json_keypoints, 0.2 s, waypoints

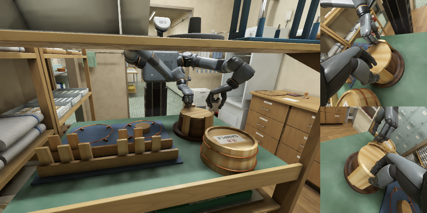R 409 106 939, -1 1 -100, 99 17 -1, 7, tips 17 34 124, 24 57 125, 6 58 125, -13 41 65. L 562 208 974, 0 -3 -100, 58 82 -3, 28, tips 16 -25 123, 26 -69 125, 6 -69 125, -13 -40 67. Base. Camera 1245 -277 1227, -92 22 -32, 23 97 1
{"right": {"points": [410.2, 105.3, 1058.6, 396.3, 104.0, 938.7, 422.6, 108.4, 938.5], "thumb": [16.8, 34.5, 123.6], "index": [24.4, 57.5, 124.6], "middle": [5.6, 57.9, 124.6], "ring": [-13.2, 40.6, 65.4]}, "left": {"points": [561.9, 212.0, 1093.7, 575.4, 227.9, 973.1, 547.6, 188.5, 974.5], "thumb": [16.2, -24.6, 123.4], "index": [25.5, -69.2, 125.0], "middle": [5.6, -69.4, 124.6], "ring": [-13.1, -40.3, 66.7]}, "base": [0.0, 0.0, 0.000]}

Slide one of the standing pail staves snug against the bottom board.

{"right": {"points": [408.5, 102.6, 1060.5, 399.4, 101.3, 940.4, 419.1, 105.0, 940.5], "thumb": [18.7, 49.5, 118.0], "index": [23.4, 49.9, 121.6], "middle": [5.6, 50.9, 121.3], "ring": [-13.2, 40.6, 62.5]}, "left": {"points": [562.0, 212.2, 1093.8, 575.6, 228.3, 973.2, 547.6, 188.5, 974.6], "thumb": [16.3, -23.8, 123.4], "index": [25.7, -70.0, 125.0], "middle": [5.6, -69.6, 124.6], "ring": [-13.2, -40.2, 66.2]}}
